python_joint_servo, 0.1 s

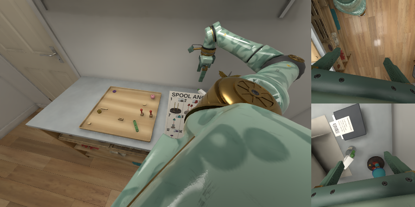R joints 106 116 -92 94 -137 122 -88, 193 -669 249, -2 0 -100, 41 -91 -1, 102. L joints 136 61 -109 125 154 -115 99, 349 264 376, 0 0 -100, 0 100 0, 110. Torso joints 383. Base. Head -55 48. Camera 96 -65 598, 38 -55 -74, -82 -57 0
right.servo_j([1.842, 2.026, -1.609, 1.647, -2.388, 2.133, -1.541])
right.gripper.move(0.102)
left.servo_j([2.380, 1.069, -1.900, 2.177, 2.693, -2.014, 1.736])
left.gripper.move(0.110)
torso.move(0.383)
base.move(0.000, 0.000, 0.000)
head.move(-0.959, 0.838)

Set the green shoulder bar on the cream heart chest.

right.servo_j([1.957, 1.943, -1.777, 1.744, -2.361, 2.063, -1.389])
left.servo_j([2.372, 1.071, -1.900, 2.180, 2.685, -2.009, 1.734])
torso.move(0.385)
